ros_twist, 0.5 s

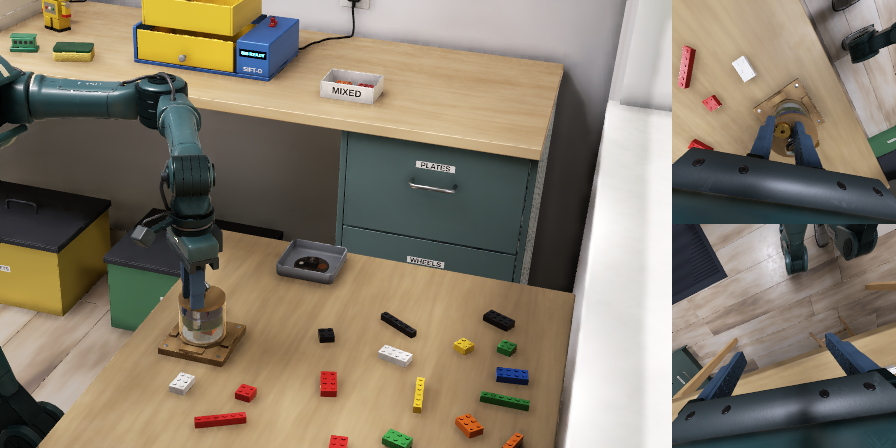R 341 -239 165, 0 0 -100, 0 100 0, 110. L 533 132 104, 0 0 -100, -79 62 0, 26. Base. Camera 1274 -1007 946, -36 81 -46, 90 43 5

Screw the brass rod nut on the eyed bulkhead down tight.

right_twist: {linear: {x: 0.000, y: 0.000, z: 0.000}, angular: {x: 0.00, y: 0.00, z: 0.00}}
right_gripper: {position: 0.110}
left_twist: {linear: {x: 0.010, y: -0.001, z: -0.001}, angular: {x: 0.00, y: 0.00, z: 2.17}}
left_gripper: {position: 0.025}
cmd_vel: {linear: {x: 0.000, y: 0.000}, angular: {z: 0.000}}
